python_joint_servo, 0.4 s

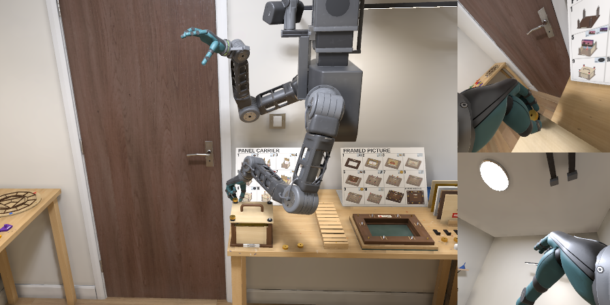R joints 61 7 -34 119 19 -56 50, 503 91 834, 53 77 -34, 48 6 88, 96, tips 15 -12 123, 21 106 124, 4 106 125, -13 107 122. L joints 12 16 -60 104 0 -63 33, 379 -61 148, 0 -1 -100, -85 53 -1, 21, tips 15 -30 124, 23 -62 124, 6 -69 125, -10 -43 56. Torso joints 653. Base. Camera 210 1599 992, 11 -93 -35, -99 -11 -3
right.servo_j([1.066, 0.121, -0.590, 2.077, 0.338, -0.983, 0.874])
right.gripper.move(0.096)
right.move_thumb(0.015, -0.012, 0.123)
right.move_index(0.021, 0.106, 0.124)
right.move_middle(0.004, 0.106, 0.125)
right.move_ring(-0.013, 0.107, 0.122)
left.servo_j([0.206, 0.287, -1.045, 1.816, -0.008, -1.100, 0.581])
left.gripper.move(0.021)
left.move_thumb(0.015, -0.030, 0.124)
left.move_index(0.023, -0.062, 0.124)
left.move_middle(0.006, -0.069, 0.125)
left.move_ring(-0.010, -0.043, 0.056)
torso.move(0.653)
base.move(0.000, 0.000, 0.000)

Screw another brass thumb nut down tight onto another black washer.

right.servo_j([1.064, 0.119, -0.591, 2.078, 0.333, -0.984, 0.876])
left.servo_j([0.044, 0.063, -0.971, 1.738, -0.486, -1.363, 1.040])
left.gripper.move(0.007)
left.move_thumb(0.015, -0.029, 0.124)
left.move_index(0.023, -0.060, 0.124)
left.move_middle(0.006, -0.063, 0.123)
left.move_ring(-0.010, -0.042, 0.056)
